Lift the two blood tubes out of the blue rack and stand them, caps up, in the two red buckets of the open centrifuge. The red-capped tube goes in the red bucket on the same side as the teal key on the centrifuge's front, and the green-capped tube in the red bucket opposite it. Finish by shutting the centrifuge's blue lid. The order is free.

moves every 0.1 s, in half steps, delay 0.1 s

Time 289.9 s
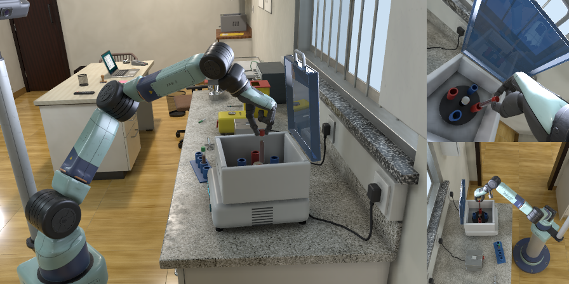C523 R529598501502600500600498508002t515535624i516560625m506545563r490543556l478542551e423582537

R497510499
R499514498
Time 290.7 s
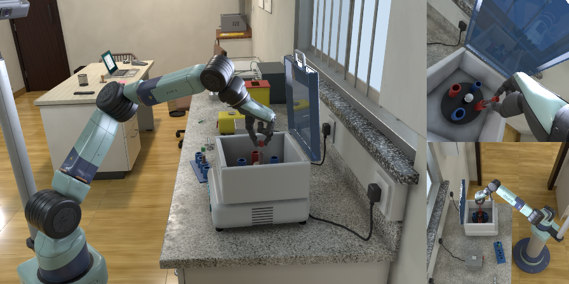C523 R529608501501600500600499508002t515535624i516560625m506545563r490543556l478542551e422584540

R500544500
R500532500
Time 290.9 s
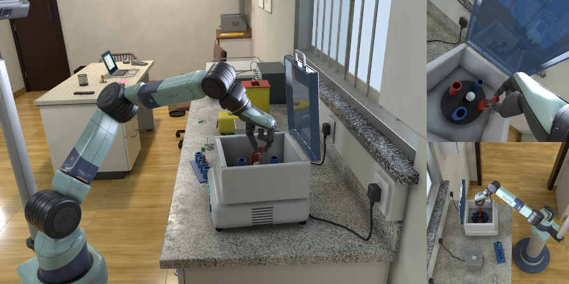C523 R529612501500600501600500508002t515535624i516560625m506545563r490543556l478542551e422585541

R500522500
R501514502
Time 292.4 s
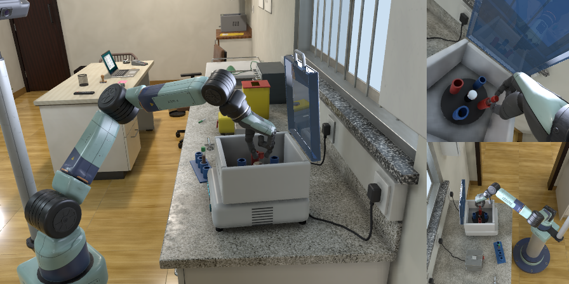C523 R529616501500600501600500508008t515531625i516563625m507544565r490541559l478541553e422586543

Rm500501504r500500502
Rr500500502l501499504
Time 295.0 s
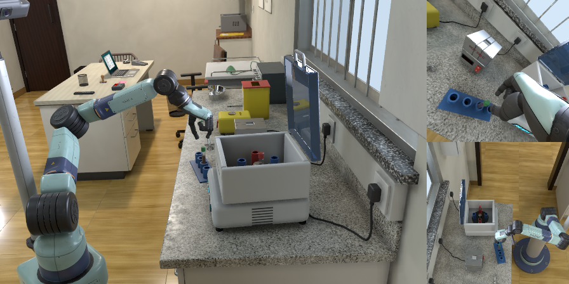C523 R485629574500600500600500508012t515527624i515566625m507544574r490540566l479539559e368611573

hold
hold
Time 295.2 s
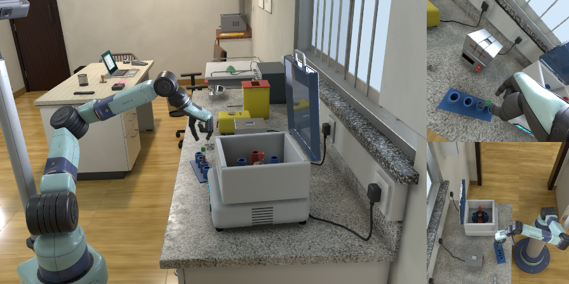C523 R485630574500600500600500508012t515527624i515566625m507544574r490540566l479539559e368611573

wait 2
R500522500
R500546500
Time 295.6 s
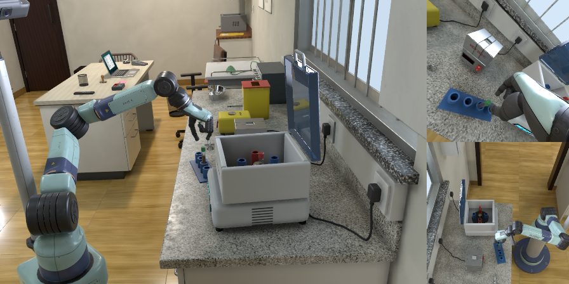C523 R485630574500600500600500508012t515527624i515566625m507544574r490540566l479539559e368611573

R498560501
R500554500
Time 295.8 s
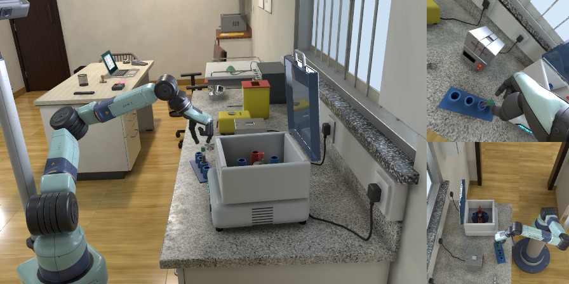C523 R485634574500600500600500508012t515527624i515566625m507544574r490540566l479539559e367612573

R500536500
hold
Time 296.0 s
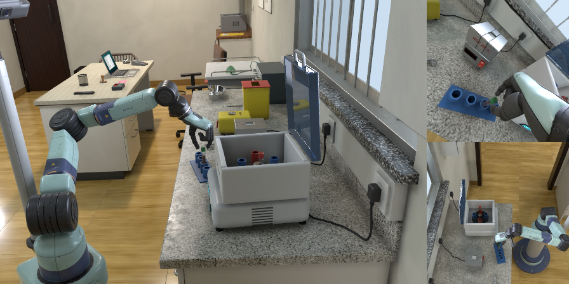C523 R484639574500600500600500508012t515527624i515566625m507544574r490540566l479539559e366614574

hold
hold
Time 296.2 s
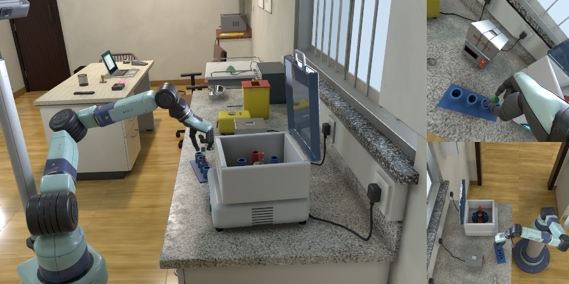C523 R485640574500600500600500508012t515527624i515566625m507544574r490540566l479539559e366615574

hold
Rt500506500i500495500
hold
Ri500495500
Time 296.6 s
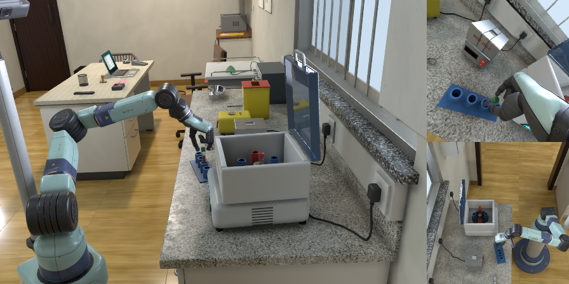C523 R485640574500600500600500508011t515529625i515565625m507544574r490540566l479539559e366615574

Rt500505500i500495500
Rt500503500i500497500
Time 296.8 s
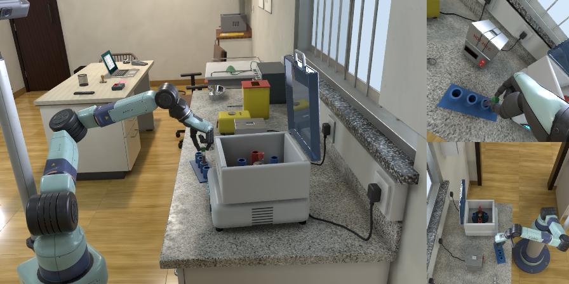C523 R485640574500600500600500508005t515532625i515562626m507544574r490540566l479539559e366615574

Rt501504499i501496499
Rt501508497i501492497m500500497r500500497l500500498
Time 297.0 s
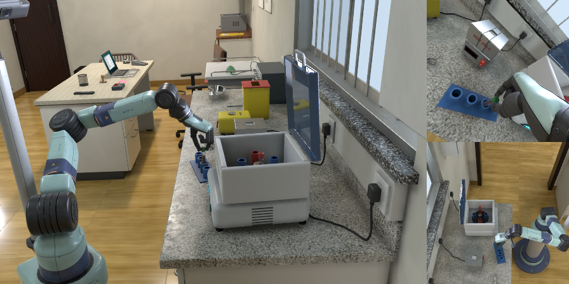C523 R485640574500600500600500508004t515533625i515561626m507544574r490540566l479539559e366615574

Rt501511496i502489496l501500497
R500488500t501511496m500500497r500500497
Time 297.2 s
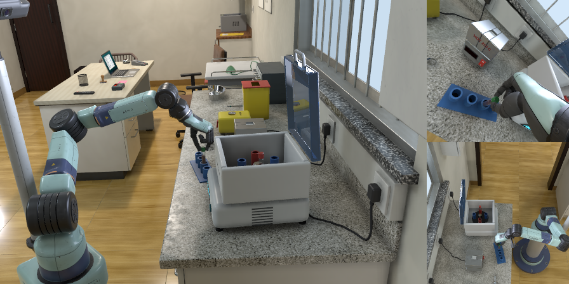C523 R485640574500600500600500508003t515534625i516560626m507544573r490540565l479539559e366615574

R500464500t502512496i502489496m500500497r500500497l501501497e508490497
R500430500m500500497r500500497e514476493
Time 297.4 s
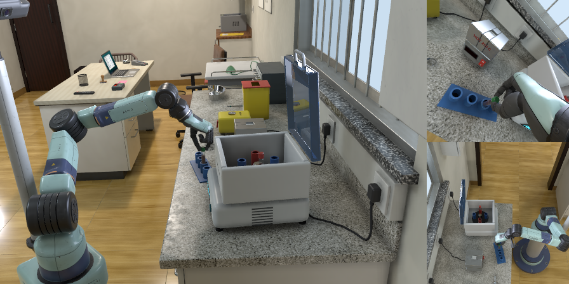C523 R484640574500600500600500508003t514534624i516559625m507544571r490540563l479539557e366615574

R503400497m500500497r500500497l500500498e522462485
R507380491m500500497r500500497l500500498e533448480
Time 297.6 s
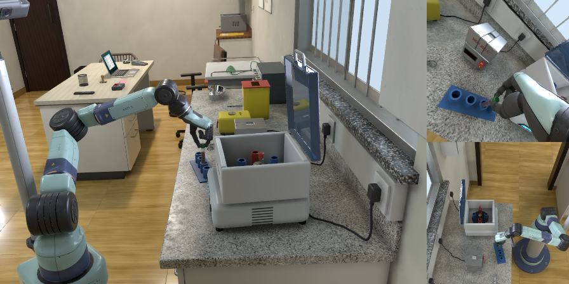C523 R484635574500600500600500508002t515534624i516559625m507544569r490540561l479540555e366613573

R517372481e542440474
R526374471m500500497r500501498l500501498e553436470
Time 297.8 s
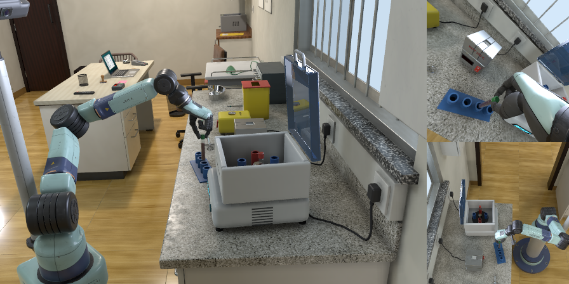C523 R485625573500600500600500508002t515534624i516559625m507544567r490540559l479540554e369609572

R537382457e562436467
R548392444m500500497r500501498l500501498
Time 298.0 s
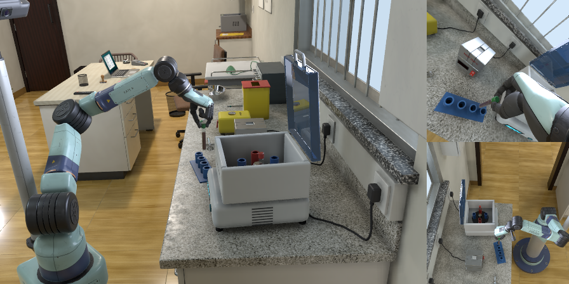C523 R487614571500600500600500508003t515534624i516559625m507544566r490540558l479540553e373604569

R559402434501500497500
R568416424
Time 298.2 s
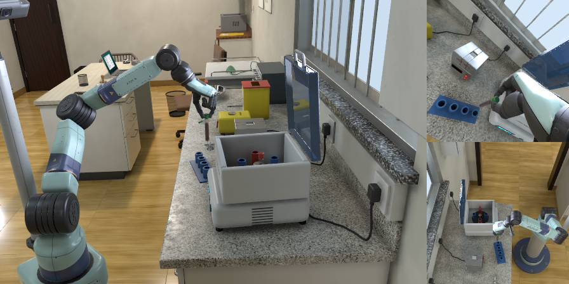C523 R490605567500600500600500508003t515534624i516559625m507544564r490541557l479541552e379598566

R574428418m500501499r499502499l500501500e587452452
R579440412e592458449
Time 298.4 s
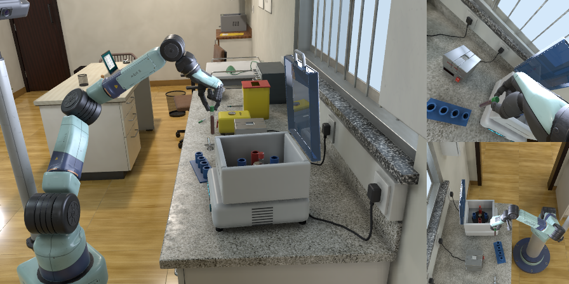C523 R496597561501600500600499508003t515534624i516559625m507544563r491541556l478541551e386593562

R582446409e593464447
R583452406e593466441
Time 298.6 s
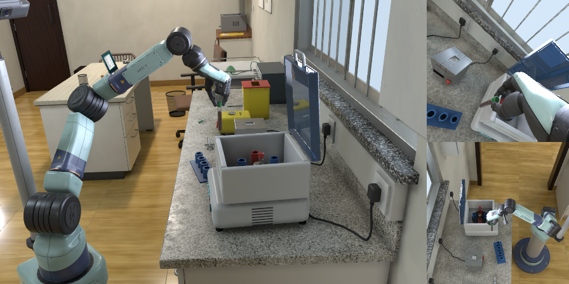C523 R503591554501600500600499508003t515534624i516559625m507545563r490543556l478542551e394589558

R585456405e594472436
R584472408501500497500
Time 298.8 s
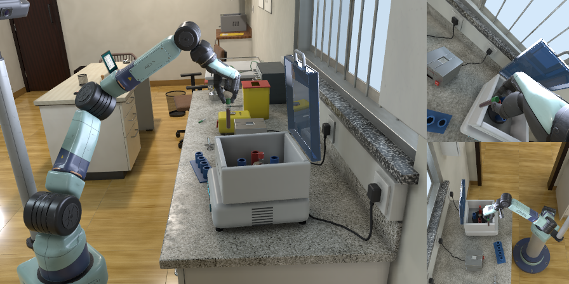C523 R510587546501600500600499508003t515534624i516559625m507545562r490543556l478542551e402586553

R582498409
R570532423
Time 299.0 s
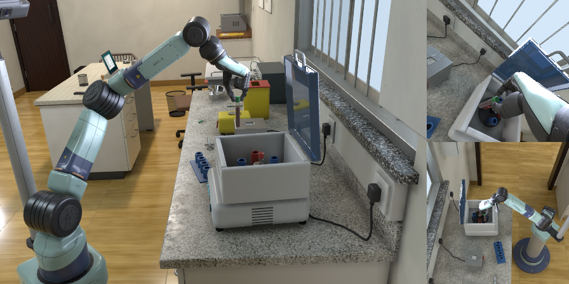C523 R517584538501600500600499508003t515534624i516559625m507545562r490543556l478542551e410584547

R550562444
R528572471
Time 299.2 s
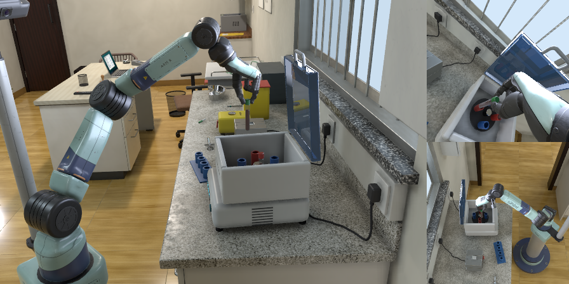C523 R524585530501600500600499508003t515534624i516559625m507545562r490543556l478542551e416584543

R512568485
R505548496
